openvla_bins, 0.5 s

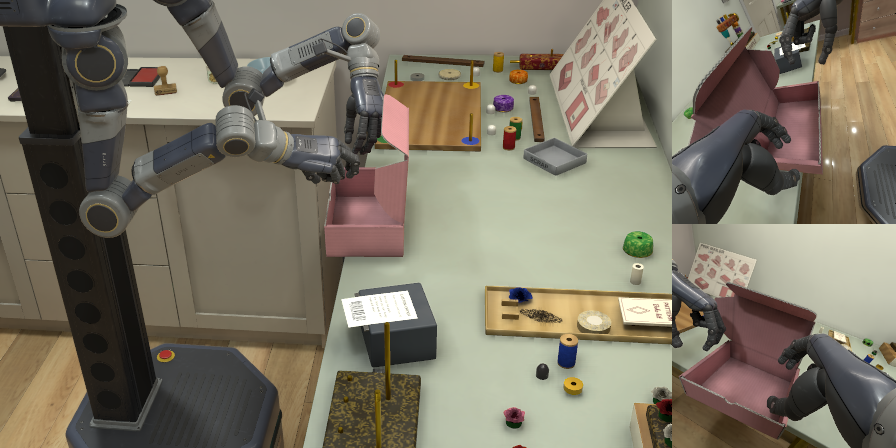R -7 -95 1658, 28 50 82, 95 -24 -18, 50, tips 15 14 124, 24 79 126, 6 79 125, -10 40 66, -21 40 59. L 39 -170 1846, -23 88 42, -40 -47 79, 39, tips 15 -19 124, 24 -73 125, 6 -73 125, -10 -40 66, -22 -39 59. Base. Camera 978, -4 -84 -54

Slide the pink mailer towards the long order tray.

133 132 153 104 121 142 171 128 119 128 128 137 128 128 137 128 128 128 128 128 128 128 134 111 145 119 102 129 98 128 131 128 128 126 128 128 127 128 127 128 128 128 128 128 128 128 128
